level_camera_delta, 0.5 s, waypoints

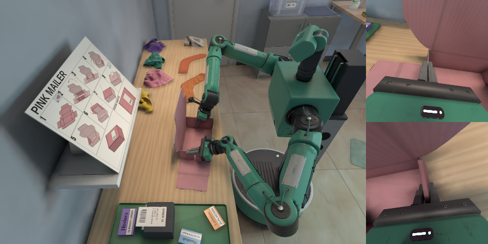R 33 899 905, -37 93 4, 16 2 99, 15. L -14 867 671, -90 41 15, 17 -1 99, 2. Base. Camera 1734, -3 70 72, 100 5 0

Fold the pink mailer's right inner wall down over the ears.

R499532502502501500493 L498508498500499501498 B500500500
